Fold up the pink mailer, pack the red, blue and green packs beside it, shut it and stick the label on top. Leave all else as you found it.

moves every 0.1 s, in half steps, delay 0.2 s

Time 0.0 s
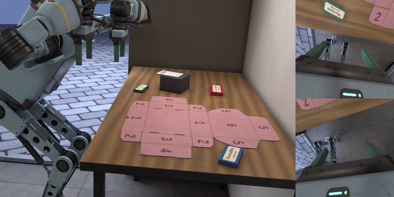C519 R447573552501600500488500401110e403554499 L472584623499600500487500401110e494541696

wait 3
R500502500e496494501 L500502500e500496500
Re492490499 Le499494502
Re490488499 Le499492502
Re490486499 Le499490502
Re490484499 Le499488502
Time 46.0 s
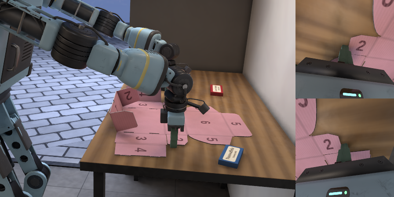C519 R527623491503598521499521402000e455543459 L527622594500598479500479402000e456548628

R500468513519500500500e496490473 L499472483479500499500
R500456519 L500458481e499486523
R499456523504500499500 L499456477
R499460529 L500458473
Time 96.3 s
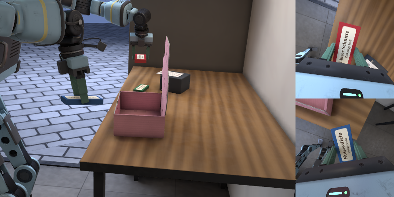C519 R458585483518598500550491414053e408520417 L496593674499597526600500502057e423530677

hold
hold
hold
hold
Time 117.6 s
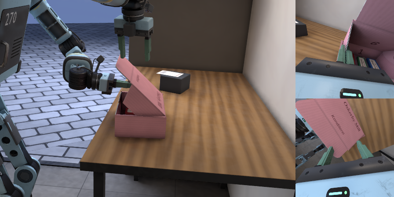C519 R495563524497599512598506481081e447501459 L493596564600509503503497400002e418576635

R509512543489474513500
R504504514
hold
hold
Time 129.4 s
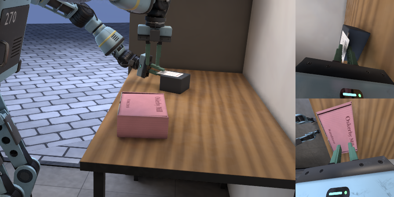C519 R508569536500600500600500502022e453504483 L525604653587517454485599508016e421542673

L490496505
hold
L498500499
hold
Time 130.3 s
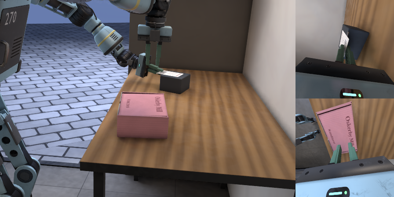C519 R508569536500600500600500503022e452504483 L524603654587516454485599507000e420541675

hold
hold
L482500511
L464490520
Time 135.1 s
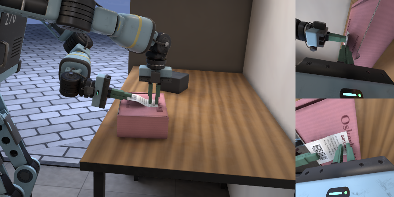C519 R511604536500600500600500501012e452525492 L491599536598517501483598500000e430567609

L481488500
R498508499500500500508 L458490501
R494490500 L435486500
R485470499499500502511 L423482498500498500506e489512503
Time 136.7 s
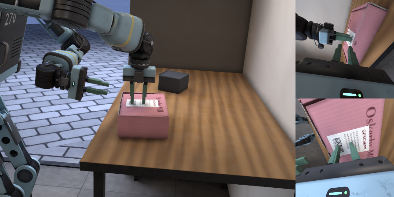C519 R497604536501600500600499501029e452521479 L470592536598518502482598500020e427571610

R498504499502500501517 L499498502500500500520
R499470497501504503500 L495486515
R500432494499508502535 L492474531500500500538
R504410476500510500500e497442465 L491466541e503496543
R500418454500512500523e491444451 L489466541500500500529e491506546
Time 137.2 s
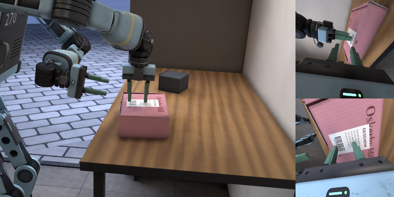C519 R497595535500600500600500497065e452517477 L469589540598518501482598500057e428570613

R502426437499512502500e485452443 L487466540e482514542
R501432431499512502520e482460439 L488468538501500498526e478516541
R502434429500512500500e479462441 L489466539e478516541
R503438434500510500500 L489468539e477514537
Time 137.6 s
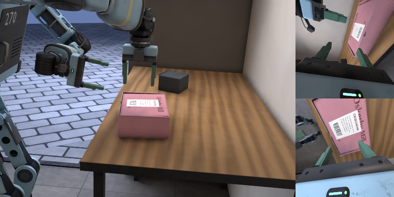C519 R497579521500600500599500488100e449506465 L467581549598517501483598500099e425572623

R499460458499506502500 L492480525e484510522
R499486483 L497492510
hold
R502502501500500500500
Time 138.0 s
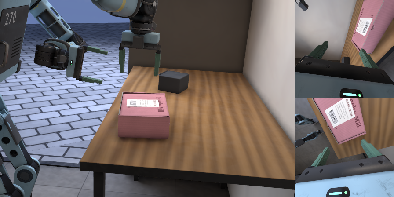C519 R497572513500600500599500484100e446501457 L465577553599517501483599500099e422574628

hold
hold
hold
hold
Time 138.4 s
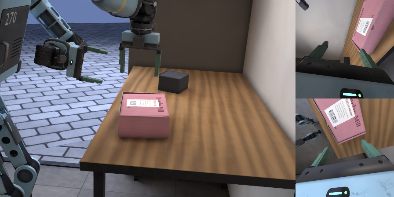C519 R497572513500600500599500484100e446501457 L465577553599517501483599500099e422574628

hold
R500500500
hold
hold
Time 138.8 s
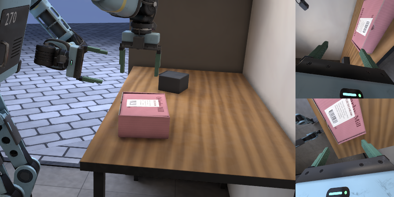C519 R497572513500600500599500484100e446501457 L465577553599517501483599500099e422574628

done
